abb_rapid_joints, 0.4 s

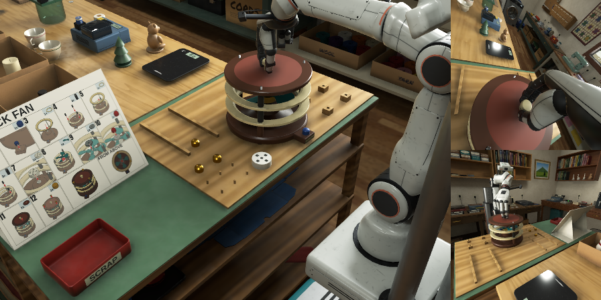R joints 4 -11 103 -43 69 23, 559 -95 216, 0 -1 -100, 78 -63 0, 16, tips 22 49 175, 33 87 177, 9 86 178, -14 58 81, -31 59 73. Torso joints 305. Base. Camera -240 860 883, 56 -54 -62, -71 -70 -3
MoveAbsJ [3.9,-11.0,102.7,-43.1,69.1,22.8], vmax, fine, tool0;
g_MoveTo 16.4;
Set_thumb [21.8,48.7,175.4];
Set_index [33.3,87.0,177.4];
Set_middle [9.2,85.8,177.5];
Set_ring [-13.9,58.4,81.3];
Set_little [-30.7,58.7,73.3];
Set_torso [304.8];
Set_base [0.0,0.0,0.0];

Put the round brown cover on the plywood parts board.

MoveAbsJ [3.9,-11.1,101.6,-43.2,70.3,21.8], vmax, fine, tool0;
g_MoveTo 1.5;
Set_thumb [23.7,72.9,167.3];
Set_index [31.1,74.2,173.4];
Set_middle [8.6,73.4,172.4];
Set_ring [-14.9,60.4,79.3];
Set_little [-30.3,58.8,72.7];
